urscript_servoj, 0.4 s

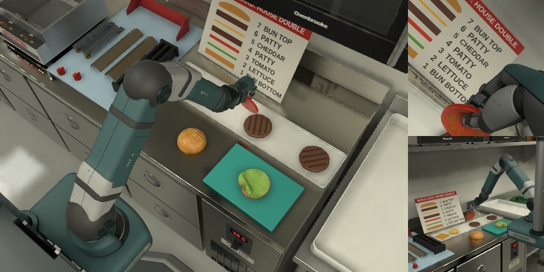R joints 3 38 108 -20 0, 696 -15 139, 29 -1 -96, 96 -5 29, 3, tips 15 35 126, 22 53 126, 4 53 127. Torso joints 735. Base. Camera -46 -446 1207, 42 35 -84, 61 -79 -3
servoj([0.0477, 0.6718, 1.8855, -0.3543, 0.0024])
rq_move(247)
set_thumb([0.015, 0.035, 0.126])
set_index([0.022, 0.053, 0.126])
set_middle([0.004, 0.053, 0.127])
set_torso([0.735])
set_base([0.000, 0.000, 0.0000])

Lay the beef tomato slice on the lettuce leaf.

servoj([0.1733, 0.5729, 2.0889, -0.4440, -0.0004])
rq_move(255)
set_thumb([0.015, 0.045, 0.123])
set_index([0.021, 0.047, 0.124])
set_middle([0.004, 0.050, 0.125])
set_base([0.000, 0.000, 0.0002])
